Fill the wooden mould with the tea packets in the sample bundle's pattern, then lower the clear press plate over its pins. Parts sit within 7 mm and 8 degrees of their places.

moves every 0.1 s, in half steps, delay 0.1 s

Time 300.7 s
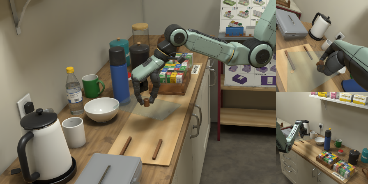C525 R495652569495600498402495480007t520537648i521572650m508554576r487552567e605627598

R528500594501532499500
R527500595501532499500
R526500594501532499500
R527500592501530499500
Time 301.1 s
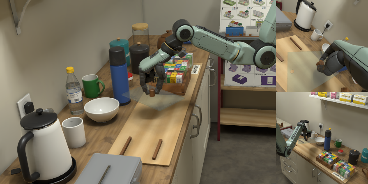C525 R502652589495600499400495505007t520537648i521572650m508554576r487552567e613630603

R527500595503530500500
R527500595503532500500
R527500592501532499500
R528498594501532499500
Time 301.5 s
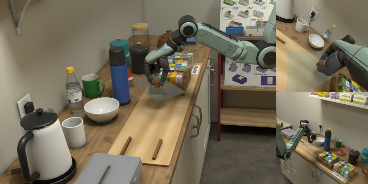C525 R507652610495600500404495528007t520537648i521572650m508554576r487552567e618632607

R528500594501530499500
R526500594501530499500
R526500594503532500500
R527498592503532500500
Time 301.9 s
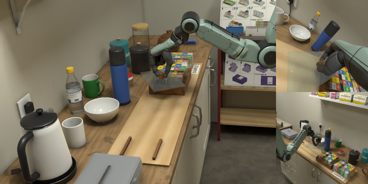C525 R513652631496600501413496549007t520537648i521572650m508554576r487552567e621633611

R527498592501530499500
R527500592500530500500
R527500592500532500500
R527498592501530499500
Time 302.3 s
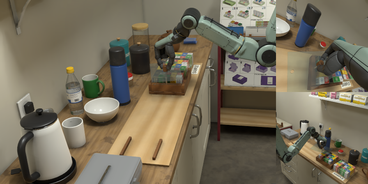C525 R519652652497600502427496568007t520537648i521572650m508554576r487552567e622633615

R524498584503528500500
R520498570503524500500
R515498552501518499500
R510498534501512499500
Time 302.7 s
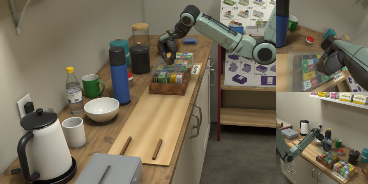C525 R525652670497600503443496582007t520537648i521572650m508554576r487552567e620632619

R505498515
hold
hold
hold
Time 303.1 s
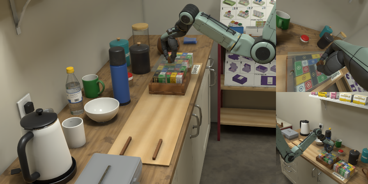C525 R526652675498600503448496585007t520537648i521572650m508554576r487552567e620632620

R500502500
R499506501500498500500
R499508501
R500508500
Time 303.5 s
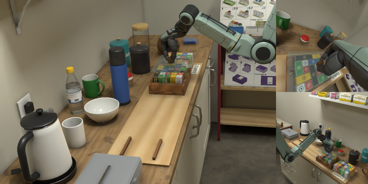C525 R526653675498600503447496585007t520537648i521572650m508554576r487552567e620632620

R500508500
R500510500
R500510500
R501510501
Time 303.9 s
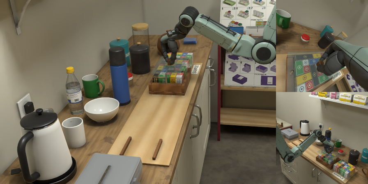C525 R526655675498600503447496585007t520537648i521572650m508554576r487552567e620632620

R503510500
R501510499
R500510500
R500510500
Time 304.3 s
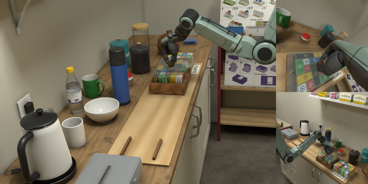C525 R526658675498600503447496585007t520537648i521572650m508554576r487552567e621633620

R500510500
R500508500
R500506500
hold
